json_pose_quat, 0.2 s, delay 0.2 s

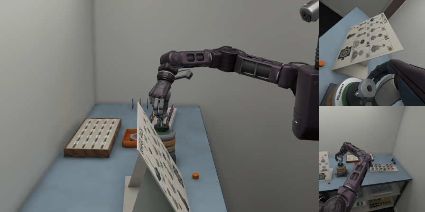R 575 -28 1095, 1 0 -100, 26 97 0, 33, tips 13 16 104, 20 61 106, 5 62 106, -8 36 47, -18 35 43. Base. Camera 385 1322 1492, 14 -95 -26, -99 -15 2
{"arm": {"position": [0.575, -0.028, 1.095], "rotation": [0.004, 0.129, 0.992, 0.002], "gripper": 0.033, "thumb": [0.013, 0.016, 0.104], "index": [0.020, 0.061, 0.106], "middle": [0.005, 0.062, 0.106], "ring": [-0.008, 0.036, 0.047], "little": [-0.018, 0.035, 0.043]}, "base": [0.000, 0.000, 0.000]}

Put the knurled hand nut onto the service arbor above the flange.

{"arm": {"position": [0.576, -0.028, 1.091], "gripper": 0.018, "thumb": [0.013, 0.035, 0.100], "index": [0.019, 0.050, 0.104], "middle": [0.005, 0.052, 0.103], "ring": [-0.008, 0.036, 0.046]}}
